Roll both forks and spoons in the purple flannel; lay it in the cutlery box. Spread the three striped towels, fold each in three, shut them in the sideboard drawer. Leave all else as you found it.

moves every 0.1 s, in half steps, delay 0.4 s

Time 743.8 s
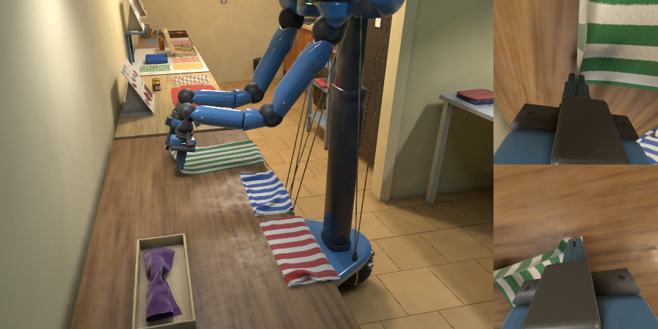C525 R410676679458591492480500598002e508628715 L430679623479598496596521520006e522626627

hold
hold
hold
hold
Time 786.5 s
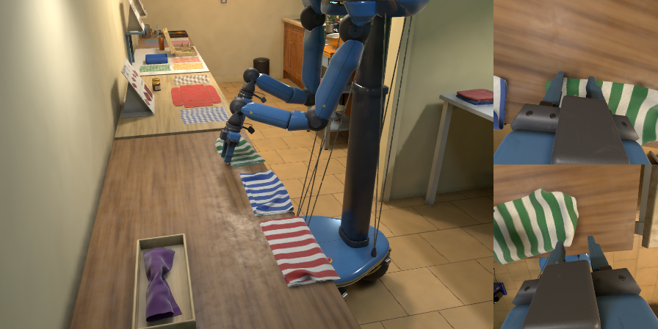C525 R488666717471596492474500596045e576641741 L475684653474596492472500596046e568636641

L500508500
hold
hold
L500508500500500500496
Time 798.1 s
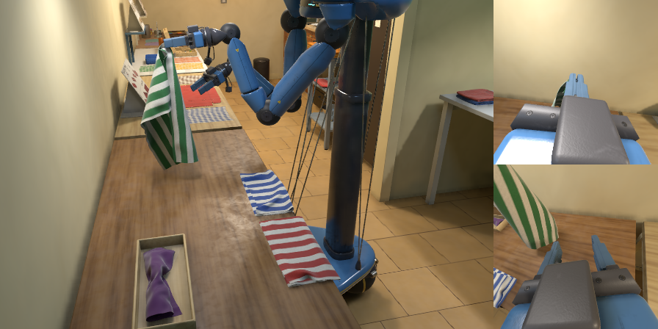C525 R443619696426541447442500581059e551641717 L428557621402510482482500598002e519623624

hold
hold
hold
hold
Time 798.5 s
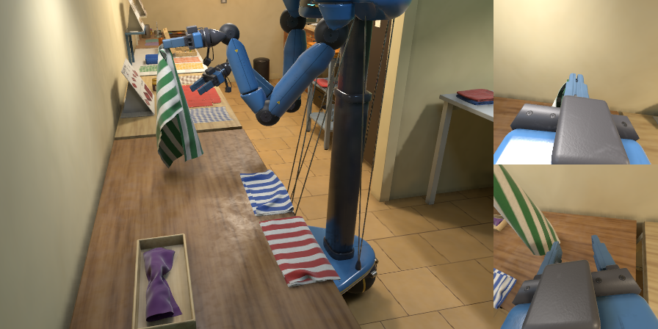C525 R442619695426541447441500581059e551641717 L427558621402510482482500598002e519623624

hold
hold
hold
hold
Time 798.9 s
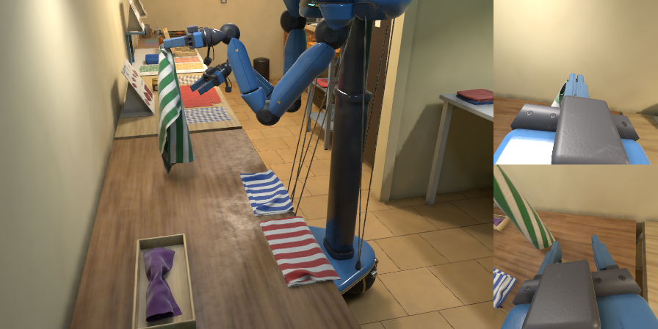C525 R442619696426541447441500581059e551641717 L427558621402510482482500598002e519623624

hold
hold
hold
hold
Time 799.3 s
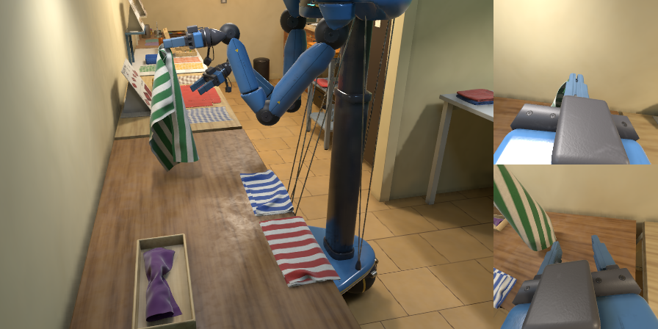C525 R442619696426541447441500581059e551641717 L427557621402510482482500598002e519623624

hold
hold
hold
hold
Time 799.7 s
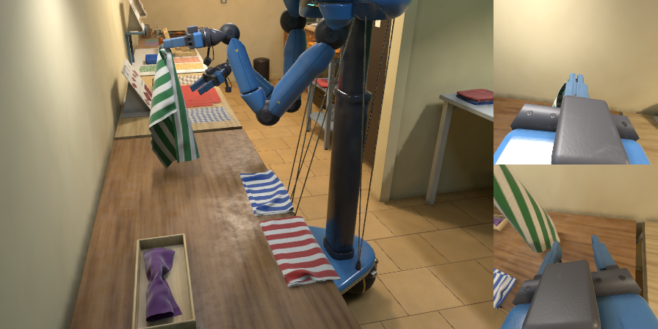C525 R442619696426541447441500581059e551641717 L427557621402510482482500598002e519623624

hold
hold
hold
hold
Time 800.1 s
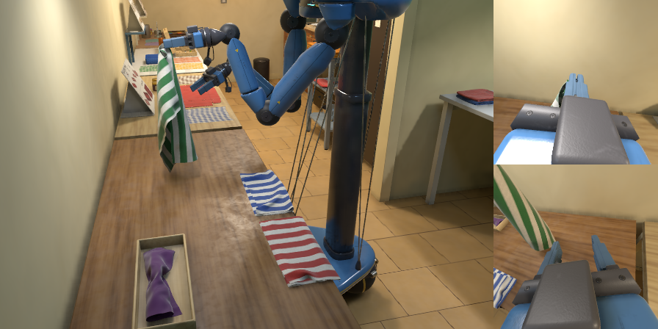C525 R442619696426541447441500581059e551641717 L427557621402510482482500598002e519623624

hold
hold
hold
hold
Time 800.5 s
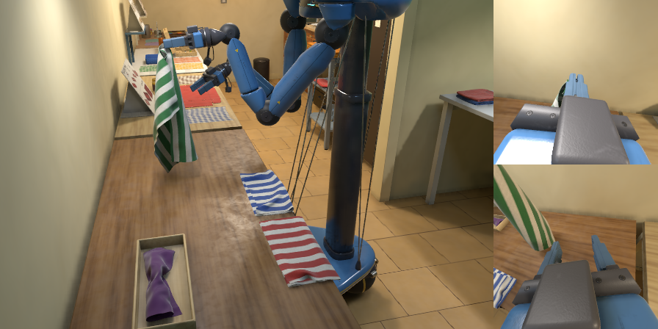C525 R442619696426541447441500581059e551641717 L427557621402510482482500598002e519623624

hold
hold
hold
hold
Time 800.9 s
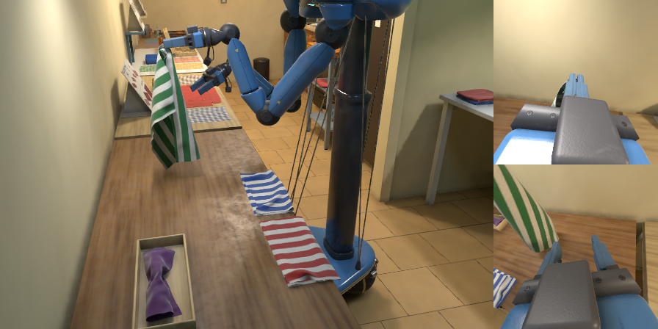C525 R442619696426541447441500581059e551641717 L427557621402510482482500598002e519623624

hold
hold
hold
hold
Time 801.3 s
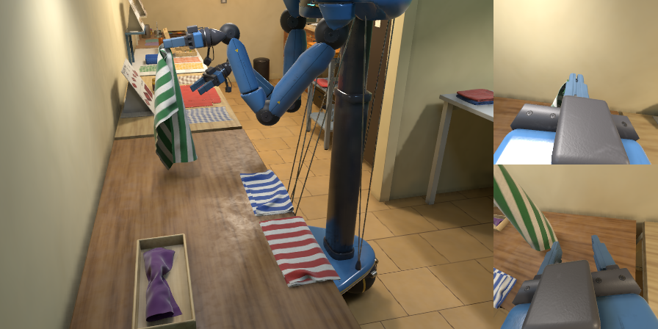C525 R442619696426541447441500581059e551641717 L427557621402510482482500598002e519623624

hold
hold
hold
hold
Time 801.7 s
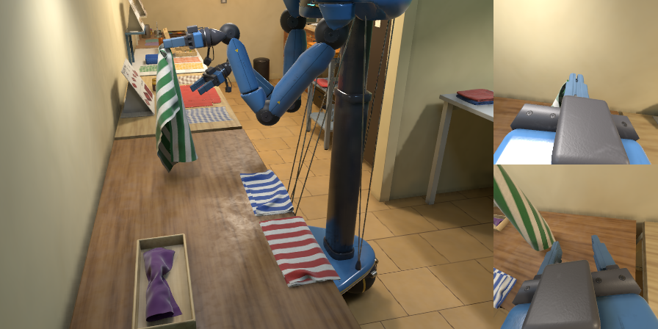C525 R442619696426541447441500581059e551641717 L427557621402510482482500598002e519623624

hold
hold
hold
hold
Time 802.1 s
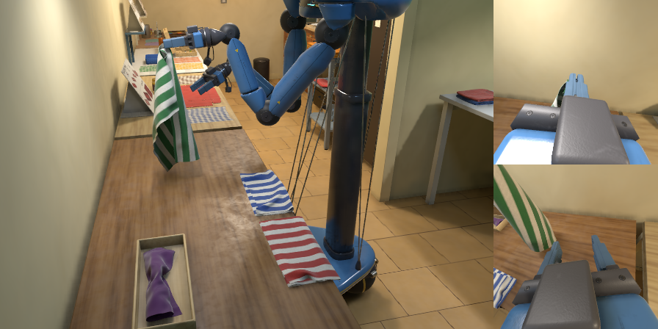C525 R442619696426541447441500581059e551641717 L427557621402510482482500598002e519623624

hold
hold
hold
hold
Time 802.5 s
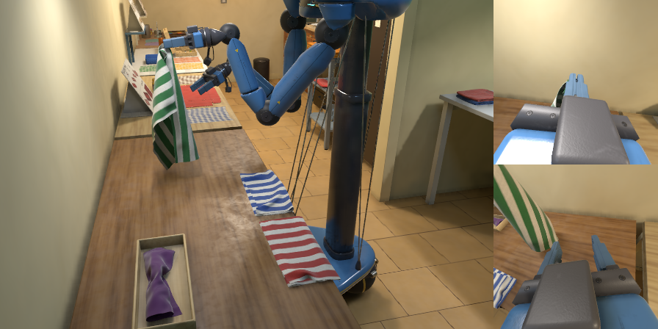C525 R442619696426541447441500581059e551641717 L427557621402510482482500598002e519623624

hold
hold
hold
hold
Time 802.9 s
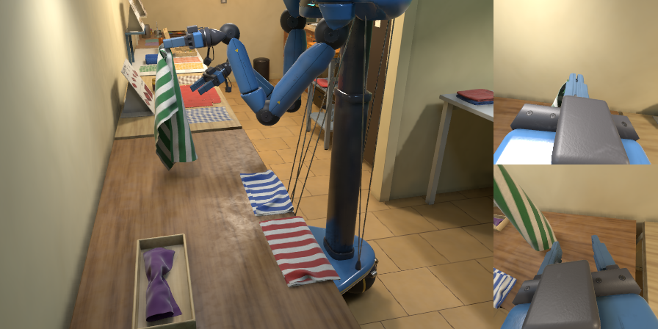C525 R442619696426541447441500581059e551641717 L427557621402510482482500598002e519623624

hold
hold
hold
hold
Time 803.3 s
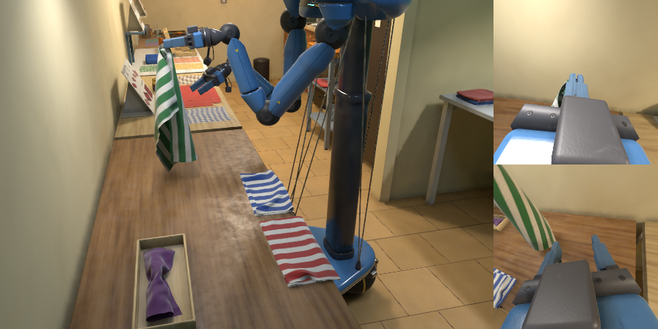C525 R442619696426541447441500581059e551641717 L427557621402510482482500598002e519623624

hold
hold
hold
hold
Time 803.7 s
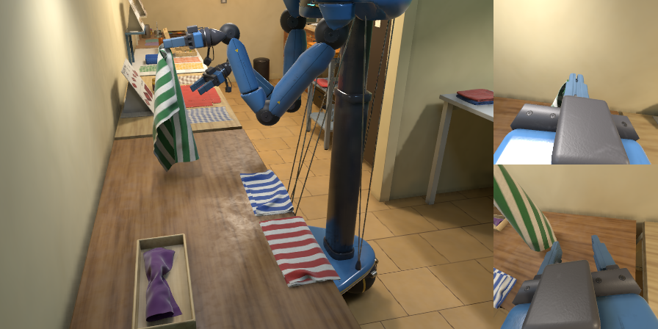C525 R442619696426541447441500581059e551641717 L427557621402510482482500598002e519623624

hold
hold
hold
hold
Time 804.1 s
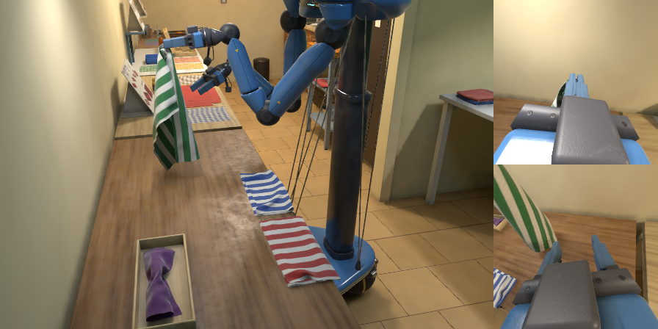C525 R442619696426541447441500581059e551641717 L427557621402510482482500598002e519623624

hold
hold
hold
hold
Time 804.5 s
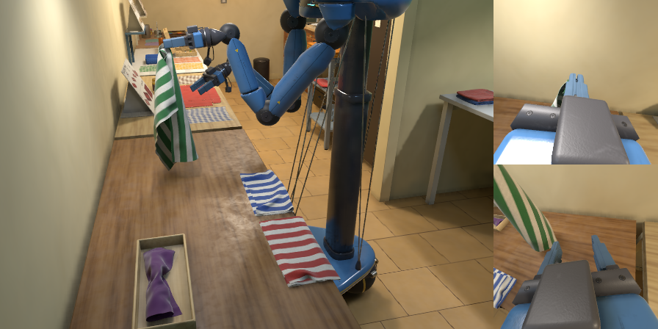C525 R442619696426541447441500581059e551641717 L427557621402510482482500598002e519623624

hold
hold
hold
hold
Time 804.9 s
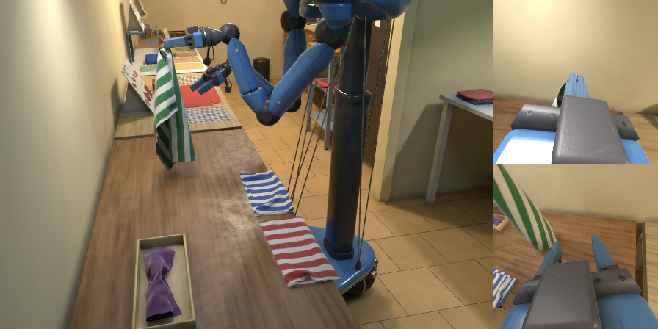C525 R442619696426541447441500581059e551641717 L427557621402510482482500598002e519623624

hold
hold
hold
hold
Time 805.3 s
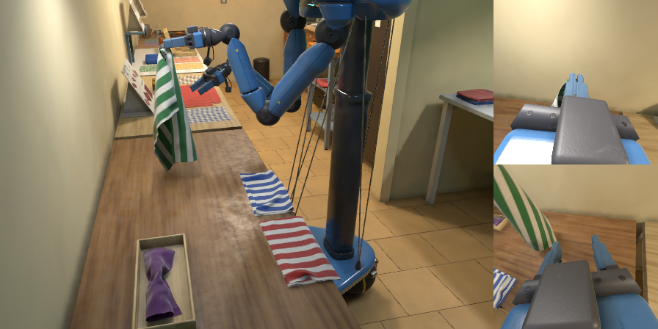C525 R442619696426541447441500581059e551641717 L427557621402510482482500598002e519623624

hold
hold
hold
hold
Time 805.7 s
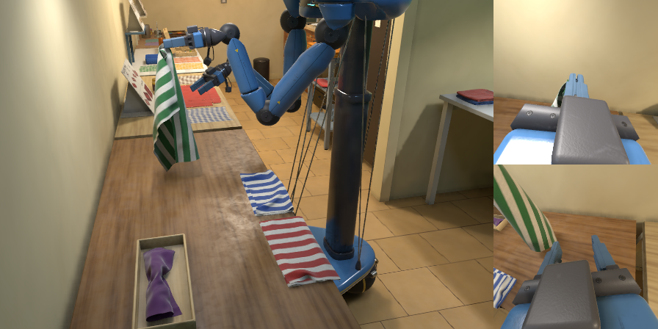C525 R442619696426541447441500581059e551641717 L427557621402510482482500598002e519623624

hold
hold
hold
hold
hold
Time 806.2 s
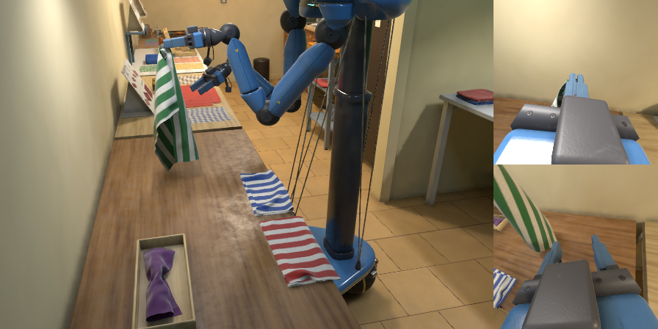C525 R442619696426541447441500581059e551641717 L427557621402510482482500598002e519623624

hold
hold
hold
R504500495 L501496498500498500500
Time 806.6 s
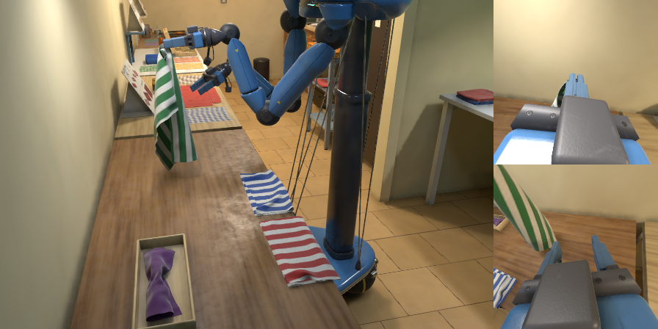C525 R442619696426541447441500581059e551641717 L427557621402510482482500598002e519623624

R506502489499498502500 L501492496500494500500
R510502477498494503500 L500488490500486500500
R514502468498492503500 L501484486500480500500
R519504462498492503500 L500480483500476500500
R521506458496490505500 L502480481500474500500
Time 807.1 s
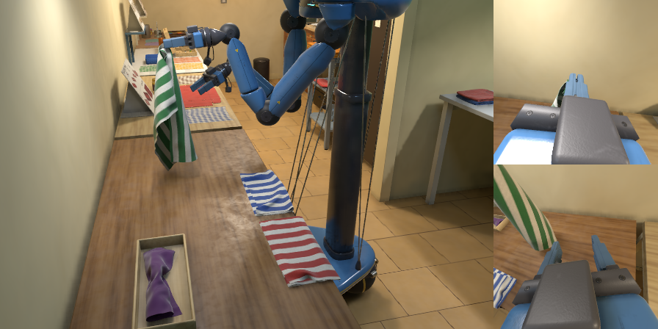C525 R443619695426541447441500581059e551641717 L427557621402510481481500598002e519623624

R521504456496490505500 L502482481500472500500
R521504456495490504500 L503486480500470500500
R521502456495490504500 L503492480500470500500
R521502456498492503500 L503496480500472500500
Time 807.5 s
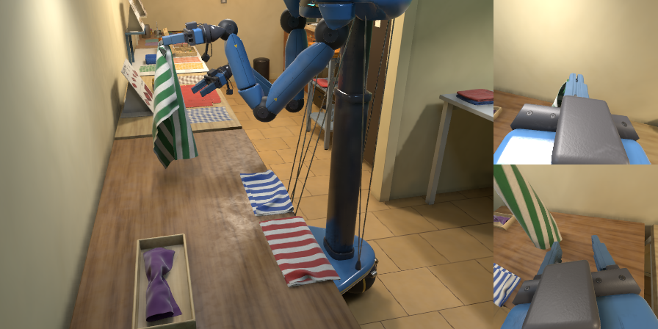C525 R445620689428538442437500578059e555641717 L427554617406510468467500595002e516620627

R519502454499492502500 L503498480499472502500
R519502454499492502500 L503500480500472500500
R520502457498492503500 L503500480500472500500
R521502458496494502500 L504500481500472500500
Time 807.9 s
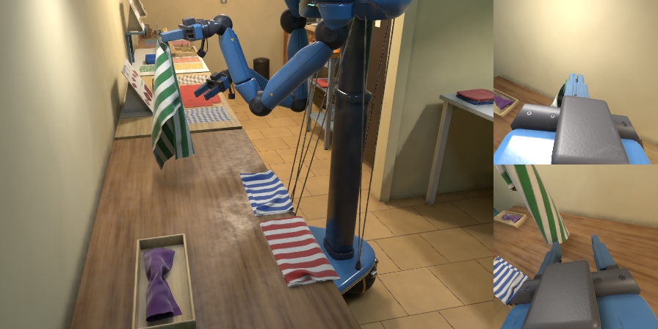C525 R451621677432534435431500573059e561640718 L428551612417511446445500584002e512615632

R520502457497494500500 L504498481500472500500
R520500457499492502500 L504498481500472500500
R520500457499492502500 L504500481500472500500
R520500457498494503500 L504500481500472500500
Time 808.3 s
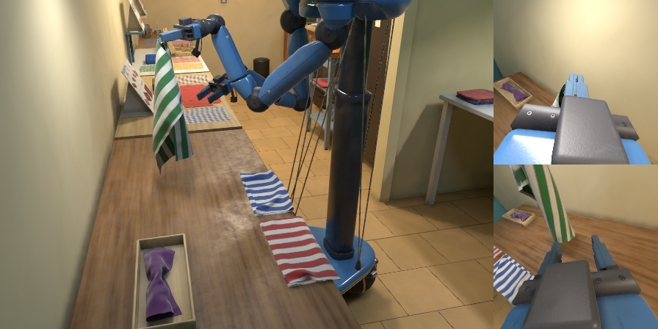C525 R454622668435532432428500569059e563640719 L428551608428510431431500572002e510613634

R520500457498494503500 L504500481500470500500
R520500457497492500500 L504498481500472500500
R519500462497492500500 L503498482500474500500
R514500468499494502500 L504500485500478500500
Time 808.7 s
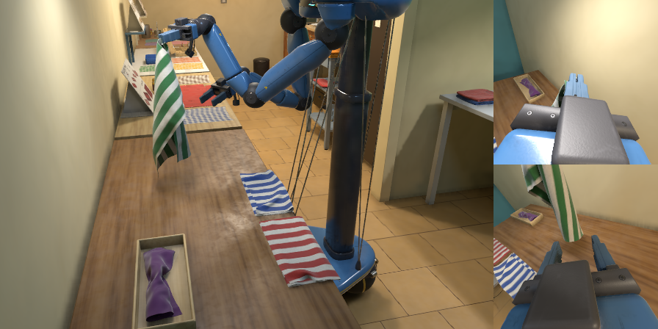C525 R458622659438530428424500565059e564640721 L429551604445510417417500555002e507608636

R510500477 L503500490501486498500
R507500488500498500500 L502500494501492498500
R505498494
L502498501500498500500
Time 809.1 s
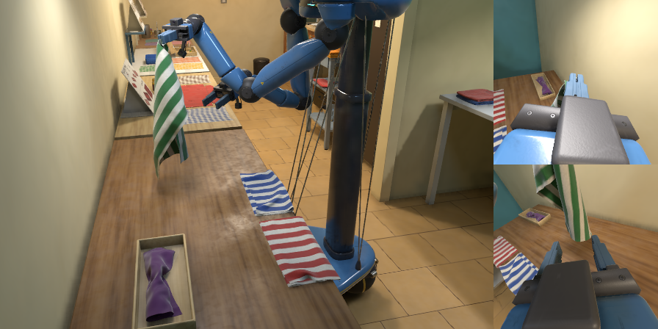C525 R463622649441528424421500561059e563640723 L430551600466510407406500534002e502602636

hold
hold
hold
hold
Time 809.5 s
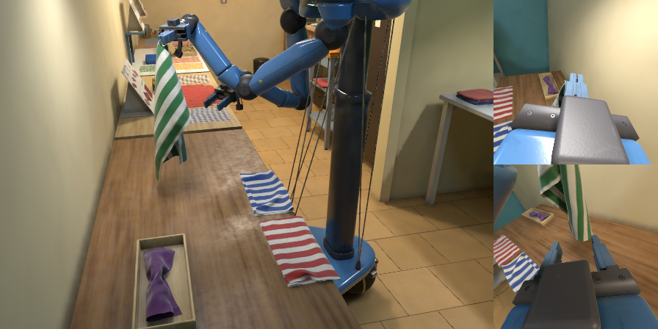C525 R464622646442528423420500560059e563640723 L430551598471511405404500529002e501601636

R500500500
hold
hold
hold
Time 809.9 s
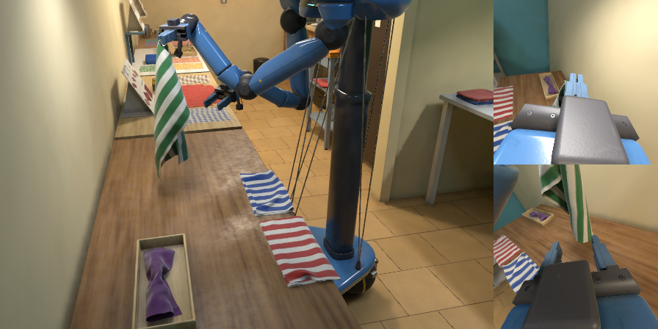C525 R464622646442528423420500560059e563640723 L430551599471511405404500529002e501601636

hold
hold
hold
hold
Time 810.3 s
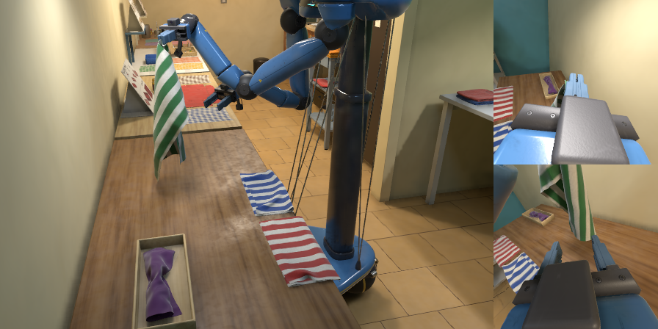C525 R464622646442528423420500560059e563640723 L430551599471511405404500529002e501601636

hold
hold
hold
hold
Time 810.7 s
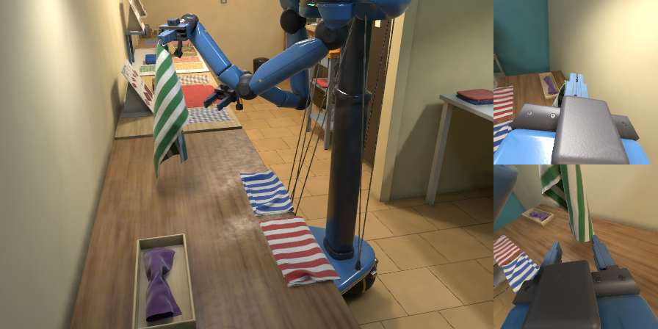C525 R464622646442528423420500560059e563640723 L430551599471511405404500529002e501601636

hold
hold
hold
hold
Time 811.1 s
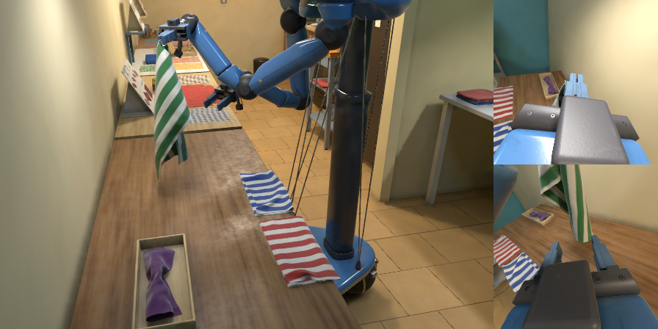C525 R464622646442528423420500560059e563640723 L430551599471511405404500529002e501601636

hold
hold
hold
hold
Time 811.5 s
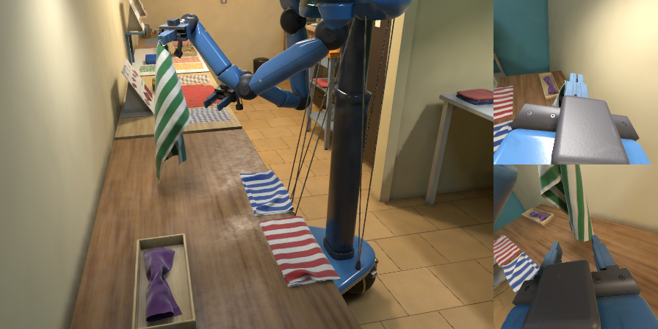C525 R464622646442528423420500560059e563640723 L430551599471511405404500529002e501601636

hold
hold
hold
hold
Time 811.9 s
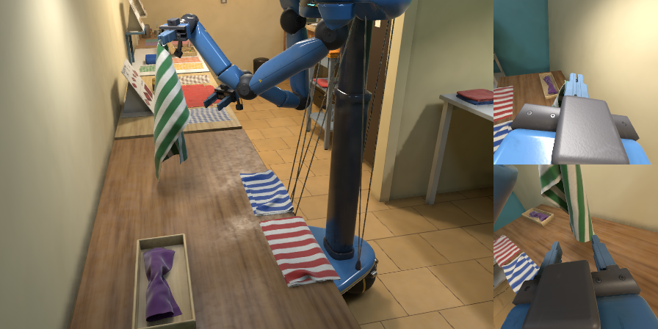C525 R464622646442528423420500560059e563640723 L430551599471511405404500529002e501601636

hold
hold
hold
hold
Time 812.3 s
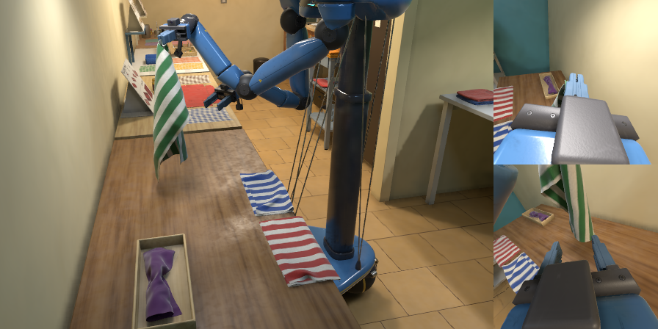C525 R464622646442528423420500560059e563640723 L430551599471511405404500529002e501601636

hold
hold
hold
hold
